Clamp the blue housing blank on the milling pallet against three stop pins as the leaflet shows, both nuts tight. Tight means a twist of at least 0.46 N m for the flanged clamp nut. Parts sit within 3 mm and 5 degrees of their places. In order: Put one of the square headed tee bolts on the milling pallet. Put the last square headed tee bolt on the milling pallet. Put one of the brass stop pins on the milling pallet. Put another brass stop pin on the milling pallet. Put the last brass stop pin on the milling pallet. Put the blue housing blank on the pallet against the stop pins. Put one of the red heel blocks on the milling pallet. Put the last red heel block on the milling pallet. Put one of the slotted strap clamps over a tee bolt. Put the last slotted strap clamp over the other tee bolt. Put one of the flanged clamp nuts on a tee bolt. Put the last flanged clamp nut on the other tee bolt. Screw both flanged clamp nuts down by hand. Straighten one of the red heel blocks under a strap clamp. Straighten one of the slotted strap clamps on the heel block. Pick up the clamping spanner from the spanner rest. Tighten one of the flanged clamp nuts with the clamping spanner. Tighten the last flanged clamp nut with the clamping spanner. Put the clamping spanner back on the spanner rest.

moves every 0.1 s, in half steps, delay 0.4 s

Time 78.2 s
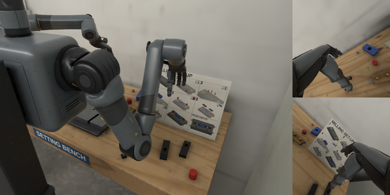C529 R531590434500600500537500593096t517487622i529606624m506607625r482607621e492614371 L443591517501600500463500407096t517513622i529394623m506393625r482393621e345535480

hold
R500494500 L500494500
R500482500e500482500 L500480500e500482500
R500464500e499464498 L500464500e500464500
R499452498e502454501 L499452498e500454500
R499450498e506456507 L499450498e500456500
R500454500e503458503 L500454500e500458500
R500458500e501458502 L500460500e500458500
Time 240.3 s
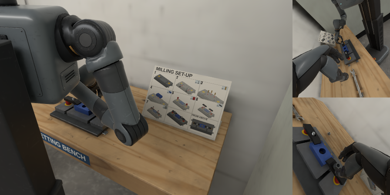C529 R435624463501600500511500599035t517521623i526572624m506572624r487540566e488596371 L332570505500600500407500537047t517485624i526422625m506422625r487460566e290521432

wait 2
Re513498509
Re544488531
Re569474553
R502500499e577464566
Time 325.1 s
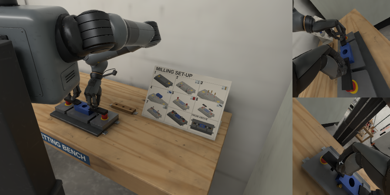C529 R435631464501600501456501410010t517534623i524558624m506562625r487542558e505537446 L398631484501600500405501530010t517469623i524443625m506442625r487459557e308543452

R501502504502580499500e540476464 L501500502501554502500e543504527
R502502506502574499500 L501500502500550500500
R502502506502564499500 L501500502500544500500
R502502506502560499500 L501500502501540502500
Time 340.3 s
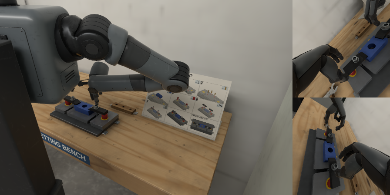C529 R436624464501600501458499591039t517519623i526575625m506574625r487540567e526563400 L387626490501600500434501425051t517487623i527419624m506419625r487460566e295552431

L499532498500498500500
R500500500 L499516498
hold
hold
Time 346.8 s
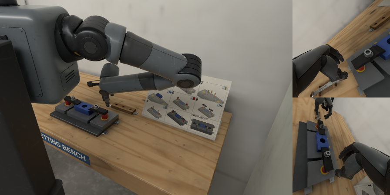C529 R456623460501600501474499597039t517519623i526575625m506574625r487540567e534549386 L373632501501600500450500413035t517479624i526428625m506428625r487460567e293552428

R600500480499524498500 L420528556t500500501i500499500m500499500r500500501
R602500479499526498500 L434522546m500499500
R595500482500524500500 L455516531t500501500
R579500486500518500500 L477508515
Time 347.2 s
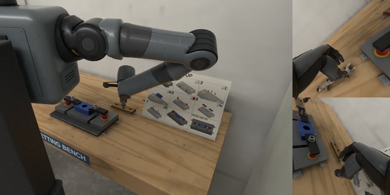C529 R478623456500600501492499600039t517519623i526575625m506574625r487540567e537529378 L354638514501600499450500413030t517477623i526430625m506430624r487460566e293548431

R555500489500514500500 L493502504
R527498494 L500500500
hold
R500500500
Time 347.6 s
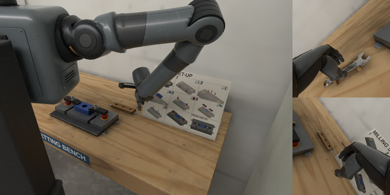C529 R498623452501600501508499600039t517519623i526575625m506574625r487540567e535512377 L344642521501600500450500413031t517477623i526429624m506429624r487460567e295546434

hold
L500502500
L502516499
L504532499
L502540499
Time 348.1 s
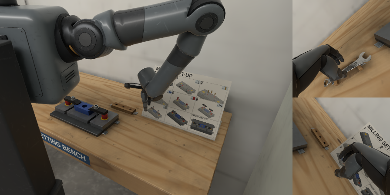C529 R502623451501600501511499599039t517519623i526575625m506574625r487540567e534509377 L344642521501600500450500413031t517477623i526429624m506429624r487460567e295546434

L500536500
L500522500
hold
hold
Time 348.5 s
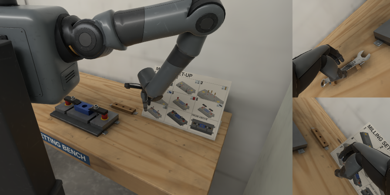C529 R502623451501600501511499599039t517519623i526575625m506574625r487540567e534509377 L344648521501600500450500413031t517477623i526429624m506429624r487460567e296550435

hold
hold
hold
hold
hold
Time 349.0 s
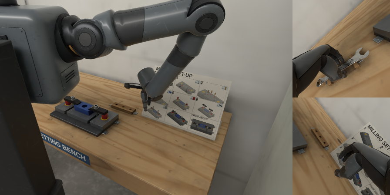C529 R502623451501600501511499599039t517519623i526575625m506574625r487540567e534509377 L344651521501600500451500413031t517477623i526429624m506429624r487460567e297552435

L499498498
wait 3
Lt500496500i500504500m500504500
hold
Lt500496500i500504500m500504500
Lt500497500i500504500m500504500
Lt500497500i500504500m500504500
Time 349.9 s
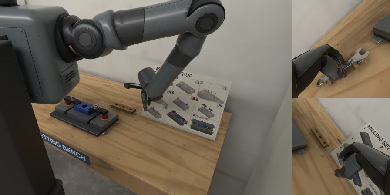C529 R502623451501600501511499599039t517519623i526575625m506574625r487540567e534509377 L344651521501600500450500413031t517477623i526429624m506429624r487460567e297552435

Li500504500m500504500
Lt500497500i500505500m500504500
Lt500497500i500505500m500504500
Lt500501500i500501500m500499500
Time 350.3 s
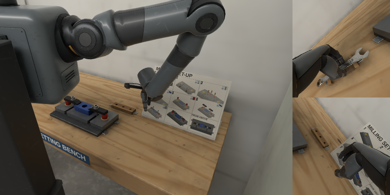C529 R502623451501600501511499599039t517519623i526575625m506574625r487540567e534509377 L344651521501600500451500413021t517472623i525435625m506434624r487460567e297552435

Lt500494499i500502499m500502499r500500499
Lt501487496i500505498m500504498r500500497
Lt502482495i499507497m500507497
Lt502484495m500507497r500500497
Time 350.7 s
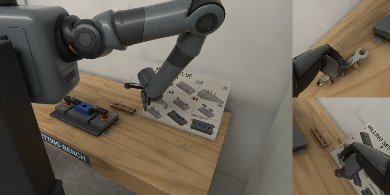C529 R502623451501600501511499599039t517519623i526575625m506574625r487540567e534509377 L344651521501600500451500413017t517472624i525438625m506438625r487460567e297552435

Li499509497m500508497r500500497
Lr500500497
Lr500500497
Lr500500497
L500498500
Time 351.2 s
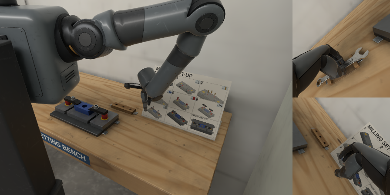C529 R502623451501600501511499599039t517519623i526575625m506574625r487540567e534509377 L344651521501600500451500413014t517469623i525438624m506438624r487460563e297552435

L500496500r500499497
L500492500
L500488500
L500484500r500499499
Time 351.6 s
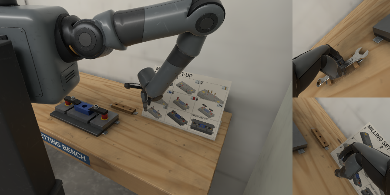C529 R502623451501600501511499599039t517519623i526575625m506574625r487540567e534509377 L344651521501600500450500413014t517469623i525439624m506439624r487460560e297552435

L500484500
L500486500
L500488500
hold
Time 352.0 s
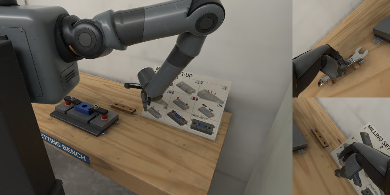C529 R502623451501600501511499599039t517519623i526575625m506574625r487540567e534509377 L344649521501600500451500413014t517469623i525439624m506438624r487459557e296551435

L500496500
hold
hold
L500498500
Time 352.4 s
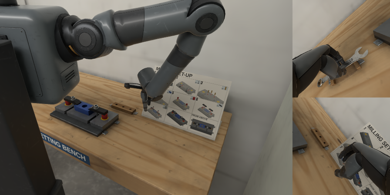C529 R502623451501600501511499599039t517519623i526575625m506574625r487540567e534509377 L344647521501600500451500413014t517469623i525439624m506438624r487458557e296549434

L509492493500498500500
L523480479501492502500
L543466461501486504500
L558452446504480505500e485516461
L566444440504476507500e487510468
L569440437504476507500
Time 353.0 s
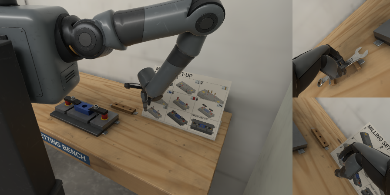C529 R502623452501600501511499599039t517519623i526575625m506574625r487540567e534509377 L345645520501600500452500412014t517469623i525439624m506438624r487458557e295550432

L570442439502476506500
L570444439502476506500
L571450436500478506500
L575458433500480506500
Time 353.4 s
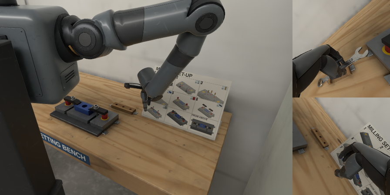C529 R502623451501600501511499599039t517519623i526575625m506574625r487540567e534509377 L358635508496600502466500406014t517469623i525439624m506439624r487458557e292553425

L568474439499484504500e535542519
L555492453499492502500
L534504472499498502500
L515506487
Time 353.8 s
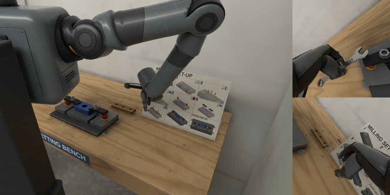C529 R502623451501600501511499599039t517519623i526575625m506574625r487540567e534509377 L372623495492600502483501401014t517469623i525439624m506439624r487458557e295560425

hold
hold
hold
hold
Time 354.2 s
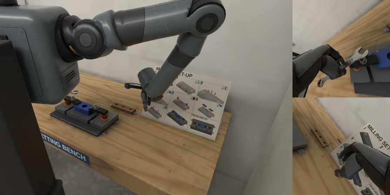C529 R502623451501600501511499599039t517519623i526575625m506574625r487540567e534509377 L382621486489599502489501401014t517469623i525439624m506439624r487458557e300565427

B499500499
B495500489
B487500472
R500498494 L501496496 B478501453
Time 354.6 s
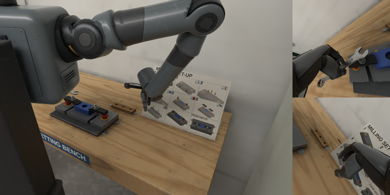C529 R502623451501600501511499599039t517519623i526575625m506574625r487540567e534509377 L382621486489599502489500401014t517469623i525439624m506439624r487458557e300565428

R503498489 B472502440
B470502437
L502496493 B472502443
B478501456
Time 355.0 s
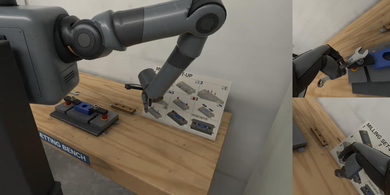C529 R505623444501600501516499599039t517519623i526575625m506574625r487540567e534509363 L387622485490599502484500401014t517469623i525439624m506439624r487458557e304565430

B486501472
R497500511 L497504511
R499500511498500501500 L498502509
R502502506
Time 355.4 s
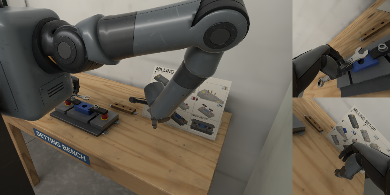C529 R515623410501600502534498594039t517519623i526575625m506574625r487540567e528509330 L406621472490599504467501406014t517469623i525439624m506439624r487458557e313566435

L500500500
hold
hold
hold
